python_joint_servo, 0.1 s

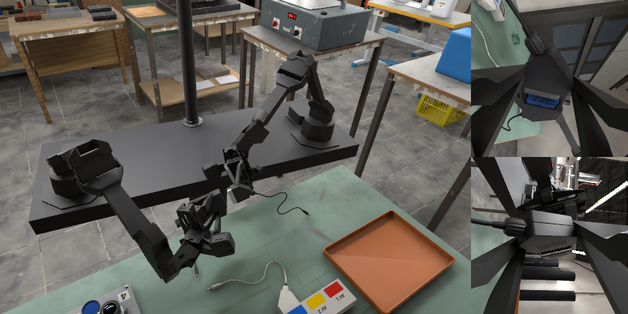R joints 24 56 55 85 111 -42, 429 -98 125, -71 70 4, -22 -28 93, 50. L joints 68 35 94 -125 60 29, 419 -28 142, 92 -38 8, -20 -30 93, 46. Camera 965 -256 718, -73 29 -62, 35 94 2
right.servo_j([0.419, 0.969, 0.959, 1.477, 1.932, -0.729])
right.gripper.move(0.050)
left.servo_j([1.184, 0.604, 1.641, -2.182, 1.048, 0.508])
left.gripper.move(0.046)

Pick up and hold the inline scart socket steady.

right.gripper.move(0.040)
left.servo_j([1.188, 0.612, 1.630, -2.182, 1.049, 0.508])
left.gripper.move(0.036)
